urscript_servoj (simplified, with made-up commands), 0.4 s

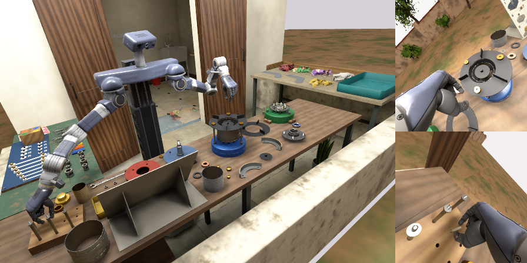R joints 70 69 -69 51 31 -70 56, 488 -684 87, 0 0 -100, 27 -96 0, 9, tips 15 29 125, 15 64 125, 6 44 74, -10 40 66, -21 39 60. L joints 90 70 -45 111 81 -101 3, 371 410 289, -1 -1 -100, -100 10 1, 10, tips 15 -29 125, 15 -64 125, 7 -43 74, -10 -40 66, -21 -39 60. Torso joints 567. Base. Camera 1412 -452 782, -76 45 -47, 54 83 -9
right: servoj([1.2141, 1.2060, -1.1989, 0.8914, 0.5330, -1.2202, 0.9795])
right: rq_move(230)
right: set_thumb([0.015, 0.029, 0.125])
right: set_index([0.015, 0.064, 0.125])
right: set_middle([0.006, 0.044, 0.074])
right: set_ring([-0.010, 0.040, 0.066])
right: set_little([-0.021, 0.039, 0.060])
left: servoj([1.5747, 1.2283, -0.7838, 1.9288, 1.4179, -1.7664, 0.0459])
left: rq_move(228)
left: set_thumb([0.015, -0.029, 0.125])
left: set_index([0.015, -0.064, 0.125])
left: set_middle([0.007, -0.043, 0.074])
left: set_ring([-0.010, -0.040, 0.066])
left: set_little([-0.021, -0.039, 0.060])
set_torso([0.567])
set_base([0.000, 0.000, 0.0000])

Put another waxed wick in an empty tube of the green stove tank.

right: rq_move(254)
right: set_thumb([0.015, 0.038, 0.125])
right: set_index([0.016, 0.056, 0.125])
right: set_ring([-0.010, 0.041, 0.065])
left: set_thumb([0.016, -0.028, 0.125])
left: set_index([0.015, -0.063, 0.125])
left: set_middle([0.006, -0.043, 0.074])
left: set_little([-0.022, -0.040, 0.059])
set_base([0.000, 0.000, -0.0001])
